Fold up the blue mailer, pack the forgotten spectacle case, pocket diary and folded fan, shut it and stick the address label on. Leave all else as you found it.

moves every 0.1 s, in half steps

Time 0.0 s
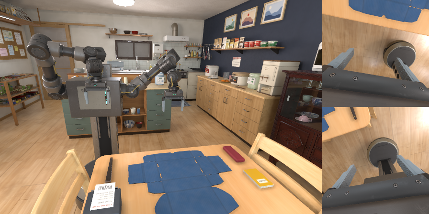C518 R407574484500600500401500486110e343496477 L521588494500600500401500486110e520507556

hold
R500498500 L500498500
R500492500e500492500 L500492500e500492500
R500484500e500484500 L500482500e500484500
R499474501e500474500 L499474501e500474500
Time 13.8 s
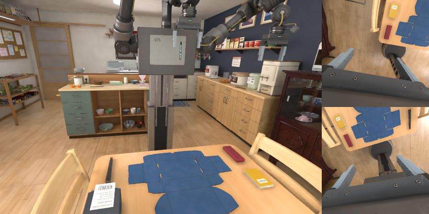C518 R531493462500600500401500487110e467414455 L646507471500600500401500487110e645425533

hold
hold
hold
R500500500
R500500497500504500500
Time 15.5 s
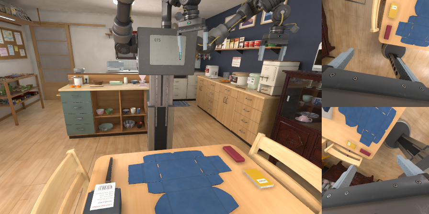C518 R537497449514599505423508563110e464423444 L646507471500600500401500487110e645425533

R510520453514574492500
R510524448516580493500e485538465
R507528445518584493500e482540465
R506532443520588494500e485542465
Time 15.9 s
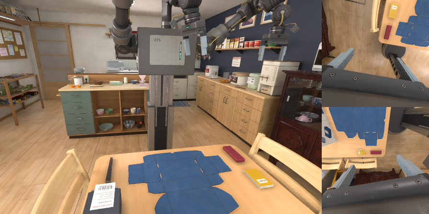C518 R539502438522597507467501594110e461431437 L646507471500600500401500487110e645425533

R503536441521592496500e482548462
R500538438524594496500e482550465
R496544436525598497500e479554465
R493548436525600497500e480556466
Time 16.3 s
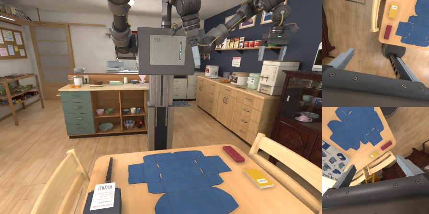C518 R539510426528596507530485594110e458441430 L646507471500600500401500487110e645425533

R489554435527602499500e479558467
R486560435530604499500e478562469
R482564436531604500500e479564470
R478568438531606500500e479564473
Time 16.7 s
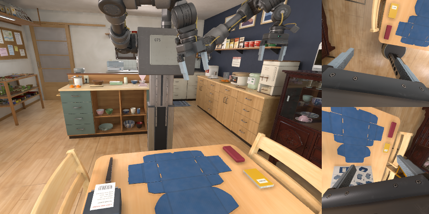C518 R536522414532595505582470549110e454452423 L646507471500600500401500487110e645425533

R473572439531608503500e479564476
R468578442531608503500e476566479
R463582446531606503500e477570480
R459586447531606506500e476566484
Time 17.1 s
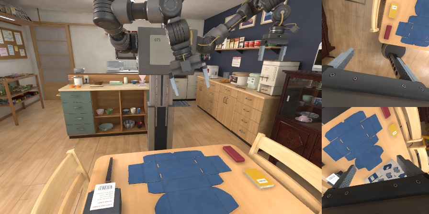C518 R530537403532595502592469476110e449465419 L646507471500600500401500487110e645425533

R455586452531606506500e479564487
R451588456530606507500e476564490
R448590462528604506500e475570491
R445592467527600507500e475566494
